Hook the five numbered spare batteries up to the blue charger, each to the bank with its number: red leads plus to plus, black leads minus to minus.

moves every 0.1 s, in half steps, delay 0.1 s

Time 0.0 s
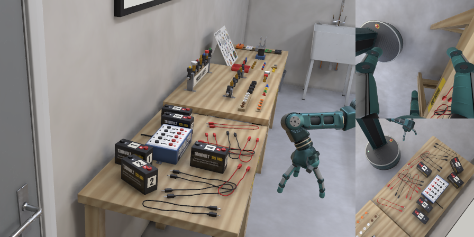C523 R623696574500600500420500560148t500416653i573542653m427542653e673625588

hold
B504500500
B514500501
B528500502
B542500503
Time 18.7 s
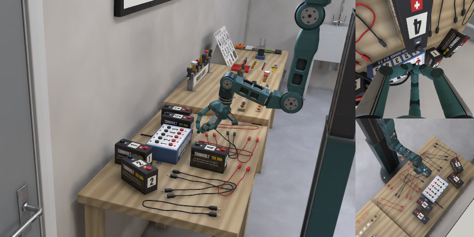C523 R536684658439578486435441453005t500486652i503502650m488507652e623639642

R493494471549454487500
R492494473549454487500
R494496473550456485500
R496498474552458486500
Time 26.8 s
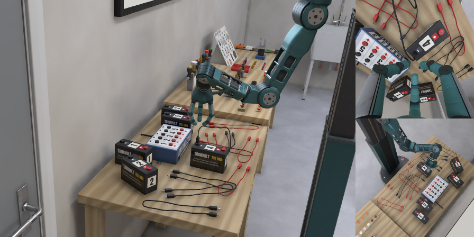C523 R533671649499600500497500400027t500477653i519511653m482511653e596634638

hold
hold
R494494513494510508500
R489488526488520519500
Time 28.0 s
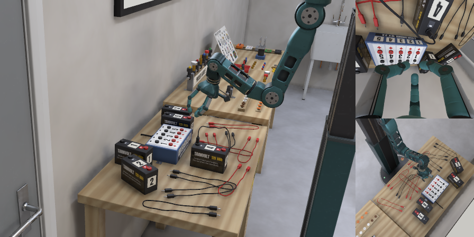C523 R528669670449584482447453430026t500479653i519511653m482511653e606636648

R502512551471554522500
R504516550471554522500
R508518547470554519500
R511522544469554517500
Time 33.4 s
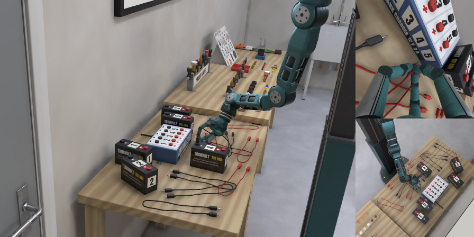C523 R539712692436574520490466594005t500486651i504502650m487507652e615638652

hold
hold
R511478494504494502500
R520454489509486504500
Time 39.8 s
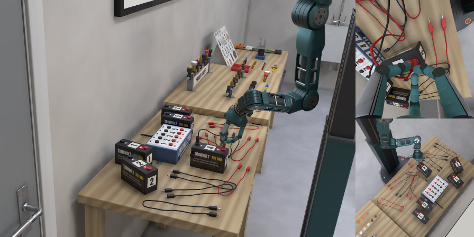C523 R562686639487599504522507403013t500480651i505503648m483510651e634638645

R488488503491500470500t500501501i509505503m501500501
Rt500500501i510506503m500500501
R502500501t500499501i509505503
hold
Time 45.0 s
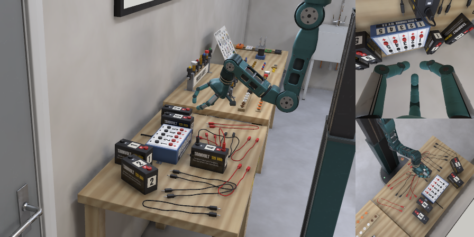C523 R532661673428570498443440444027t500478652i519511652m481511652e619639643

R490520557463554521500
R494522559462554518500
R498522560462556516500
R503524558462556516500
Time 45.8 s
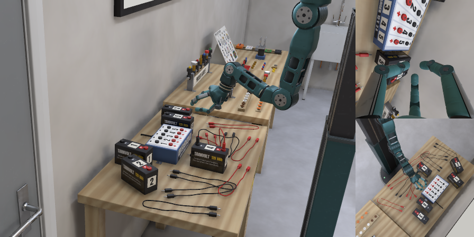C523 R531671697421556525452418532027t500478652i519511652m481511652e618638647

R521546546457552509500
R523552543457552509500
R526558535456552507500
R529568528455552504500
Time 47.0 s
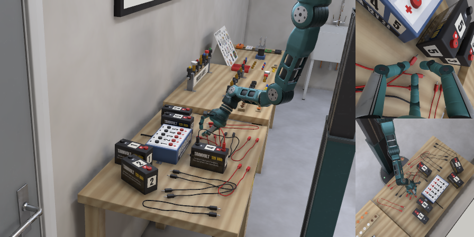C523 R546709710450580534517470594027t500478652i519511652m481511652e614637656

hold
hold
R488512508501502498500
R478526516
R476538516501502498500
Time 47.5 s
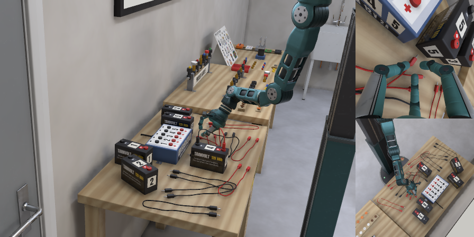C523 R544711711451580535517470594027t500478652i519511652m481511652e613637657

R484540512
R490532507
R497518503
R503510499
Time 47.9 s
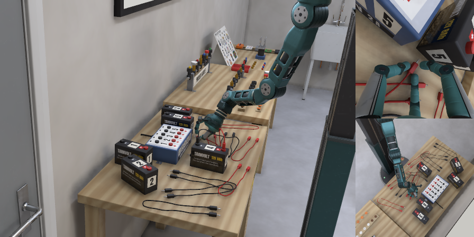C523 R541717713451580535518470594025t500480651i519511652m481511652e607634664

Rt500500501i497499499m502499499
Rt500503499i493496497m506496497
R503508499t500506497i489494495m510494495
Rt500505498m509495496
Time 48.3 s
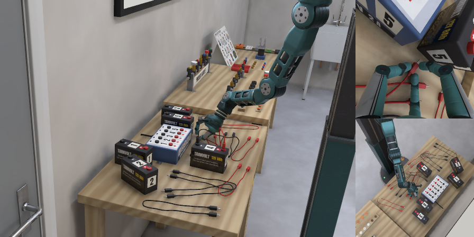C523 R541718713451580535518470594018t500483650i515509651m484509650e607634664

Rt500494503i505503503m495503503
R503504499t500492504m493504504
R503506499t500491504m492504504
R501508498t500490504
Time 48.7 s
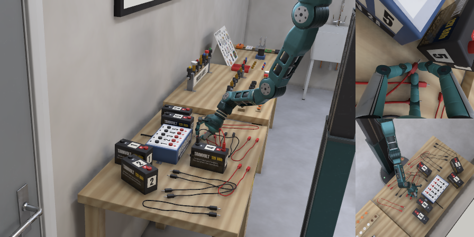C523 R541718713451580535518469594019t500484650i517510652m484509651e607634664

Rt500490504m493504503
Rt500489505m492504504
Rt500488505
Rt500498503i496498500m500500502
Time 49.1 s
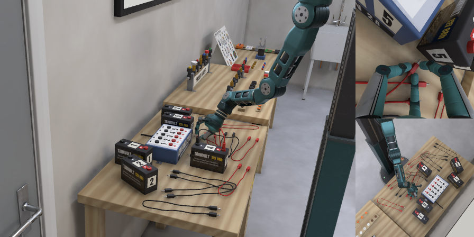C523 R541718713451580536518469593022t500482651i518510653m483510652e607634664

Rt500502502m503498501
Rt500503501i495497500m504498500
Rt500504501i495497500m505497500
Rt500499500i495497500m500500499
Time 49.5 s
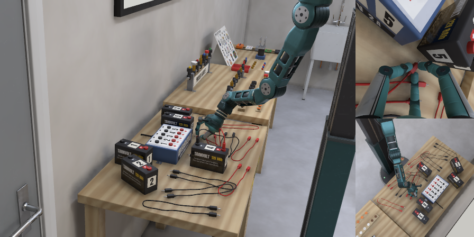C523 R541718713451580535518469594014t500486652i513508653m486508653e607634664

Ri495497500
Ri495497500
Rt500499500i498499499m501500500
Rt500505498i492496495m507496497
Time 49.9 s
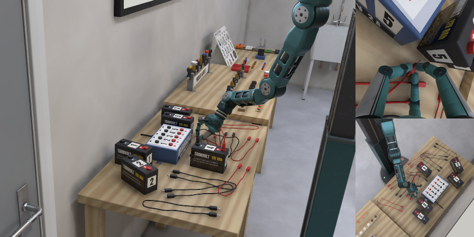C523 R541718713451579536518469593013t500485652i510506653m485509652e607634664

hold
R503508499
R503500499
R503490499
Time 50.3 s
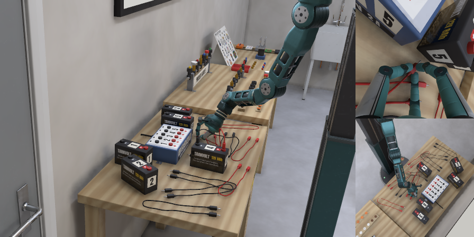C523 R541718713451579536518469593011t500486651i510506652m486508652e607634664

R501476498t500505498i493496497m507496497
R501470498t500506498i495497498m508495496
R501474498t500507497i495497497m509495495
R500484500i495497497m510494495
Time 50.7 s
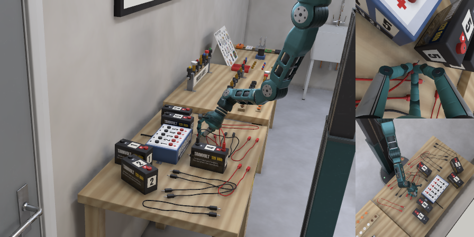C523 R541713713452580535518470594006t500486652i504502649m487508652e609635661

Rt500508496i495497497m511494494
hold
R500500500
hold
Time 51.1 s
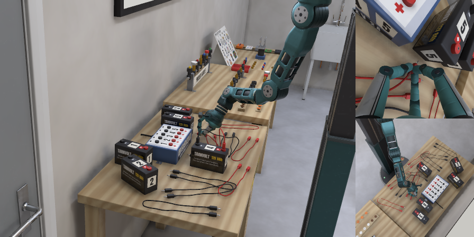C523 R541712713452580535518470594005t500486652i503502648m487508652e610635661

hold
R513478501504502502500
R522454501511500505500
R522428499524488506500i497498498
R512410497537474505500t500509495i496497497m512493493
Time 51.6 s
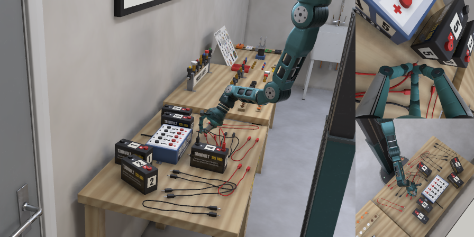C523 R544706713450577539518465592005t500486652i503501648m487508652e615637655

R495412498543464501500t500511494i494497496m513492492
R479426497546456498500t500512494i493496495m515491491
R466438498545454496500
R460448498545454491500m514491491
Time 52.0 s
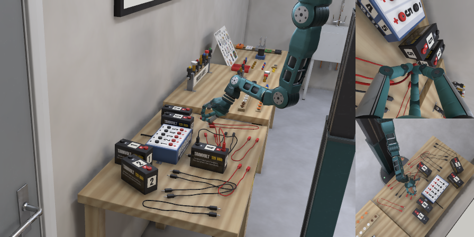C523 R542688713438564545494438579004t500487652i502501648m487507651e618638649

R453452497546454490500t500510495i496498498m512492493
R451456496546454490500t500508496i499499500m510493495
R450458495547456488500m510493495
R448460495546458485500m510493495
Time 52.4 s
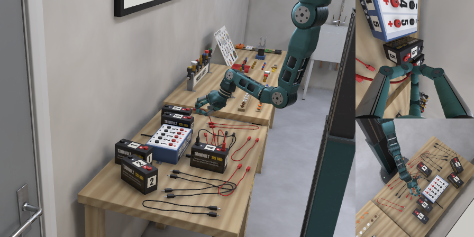C523 R533679712428555543471421553004t500487652i502501648m487507651e616638650

R447462492547458483500m510493494
R448464490549460482500m510492494
R453468488549462482500m510492494
R457472483548462480500m510492494
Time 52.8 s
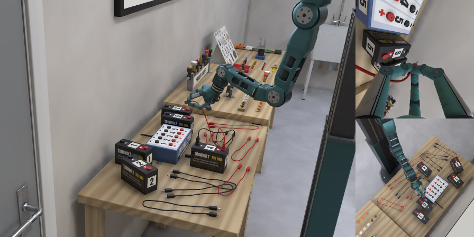C523 R521670710422550538449414507004t500486652i502501648m487507652e610637652

R463476480547462477500m510492494
R469484476546462474500m510492494
R477496473545462472500i496498497
R483506469543462471500
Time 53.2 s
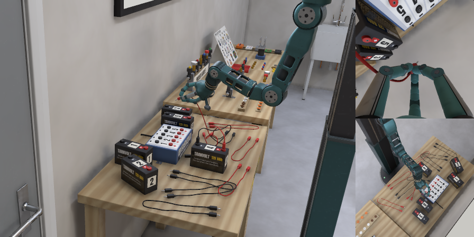C523 R514666705421552533439429464004t500486652i502501648m487507652e606636650

R491516466540462467500
R496524463539460465500
R503532464538462464500
R507538464536462463500
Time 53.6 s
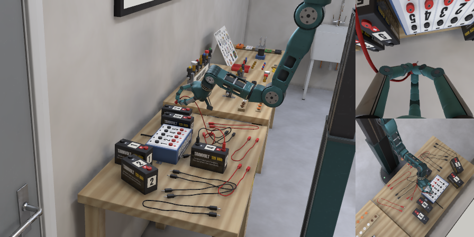C523 R512670698426561527441460430004t500486652i502501648m487507652e606636648

R511542465537462461500
R513546466537462461500
R513550466538462464500
R513548466539462467500
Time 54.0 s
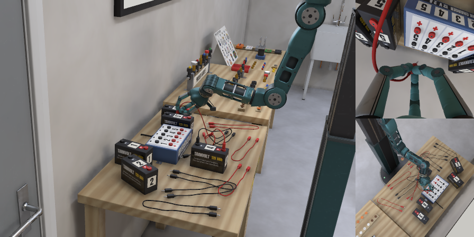C523 R515680691437573526457495410004t500486652i502501648m487507652e608637645

R510544467539464471500
R506540472534468478500
R503532484521480487500
R501522494
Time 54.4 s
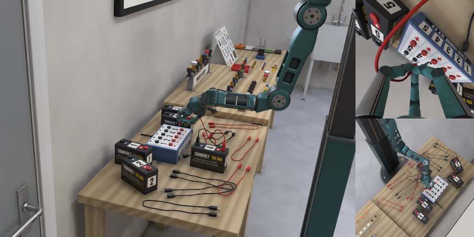C523 R516688685445577531479523405004t500486652i502501648m487507652e610637643

R500510500
hold
hold
R500500500
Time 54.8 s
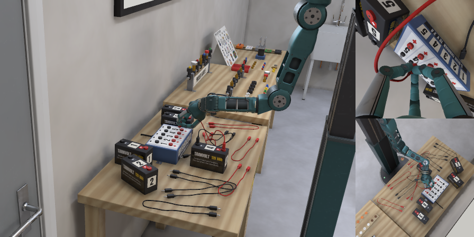C523 R517691685445577532483527405004t500486652i502501648m487507652e610637643

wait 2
R500502500501500498500
R499512502501500494500
R497520501500500489500
R499520502500500491500
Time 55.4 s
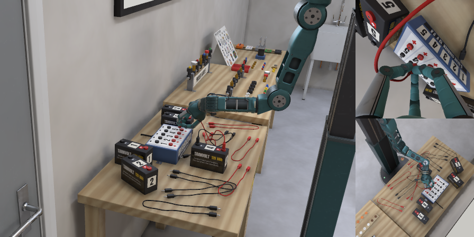C523 R517692685447579532483527405004t500486652i502501648m487507652e607637643

R500516500
R500512500
R500510500
R500510500t500509496i495497498m512493494
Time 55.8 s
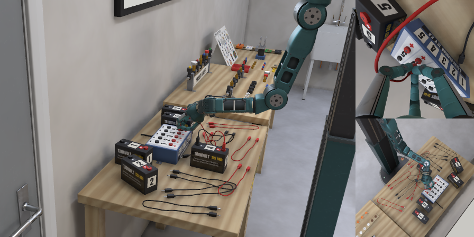C523 R517695685449580532484528405004t500486652i502501647m487507652e606637643

Rt500511495i494496497m514492493
R499510502t500512494i492496495m515491491
hold
R499508502
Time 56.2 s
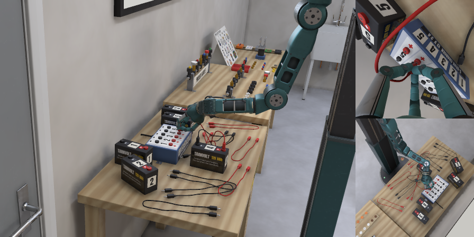C523 R516696685449580532484528405003t500487652i501501648m487507652e606637643

R499510502
hold
hold
hold
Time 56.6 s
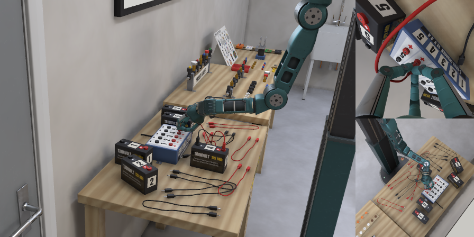C523 R517696685449580532484528405003t500487652i501500647m487507651e606637643

R497502501t500511495i495497497m514492493
Rt500504497i503502501m507496496
R500502500t500497500i513507504m499501500
R503500499498500495500t500494501i516509505m496502501
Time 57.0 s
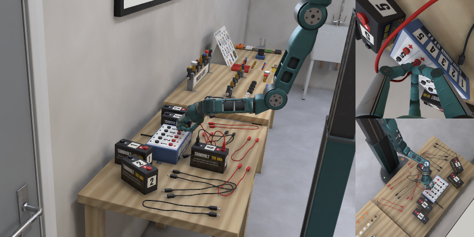C523 R516696685449580532484528405004t500486652i502501648m487507652e606637643

R499492502487500479500t500494501m495503501
R491484505477498462500t500495501
R485478509471496452500m498501500
R484480511469496447500t500498500
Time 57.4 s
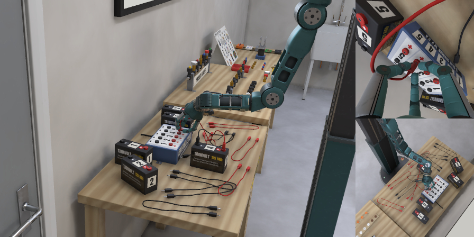C523 R516694685465591522489520403023t500480653i516509652m483510652e597634646

R482480512469496447500
R483480510471496452500
R490486507481496470500
R498492504492498488500t500500499
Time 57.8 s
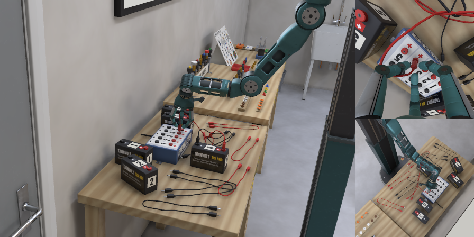C523 R514691687498600501496501400024t500479653i517510652m483510652e577623653

R502498501499500497500t500501500
R500498500
hold
hold
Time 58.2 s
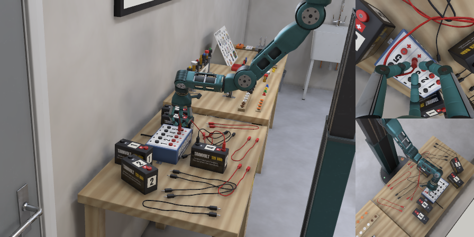C523 R514690687500600500496500400023t500480652i517510652m483510652e576622654

hold
Rt500502500i498499500m502499500
Rt500505500i496498500m504498500
Rt500505500
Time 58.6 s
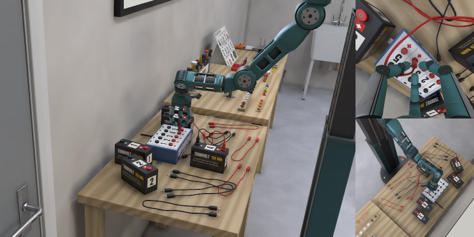C523 R514691687500600500496500400021t500481652i516509652m483510652e576622654

R498500499t500505500i496497500m504498500
Rt500505500i496497500m504498500
Rt500505500i496497500m504498500
R500500500t500505500i495497500m504498500
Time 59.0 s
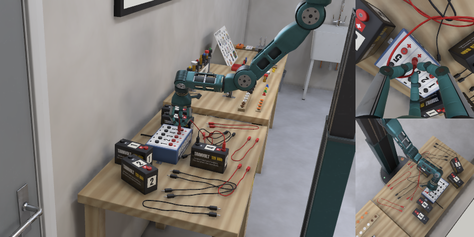C523 R513691687500600500496500400010t500487653i512507653m488507652e576622654

Rt500505500i495497500m504497500
Rt500505500i495497500m504497500
R500504500t500506500i495497500m505497500
R500512500t500507499i494497499m505497499
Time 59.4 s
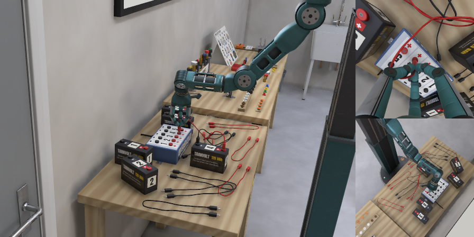C523 R513690687500600500496500400002t500491653i507504653m491505653e576622654

R502516501t500502499i493496499
R504522500t500507496i493496496m507496496
R505526498t500511495i489493493m511493494
R503530497t500514493i485491490m515491491
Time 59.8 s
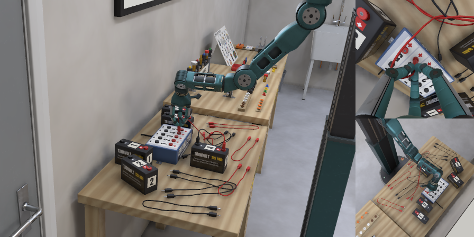C523 R513691687499600500496500400001t500491654i507504654m491505654e575622654

R504530500
R502528501
R502528501
R502530501
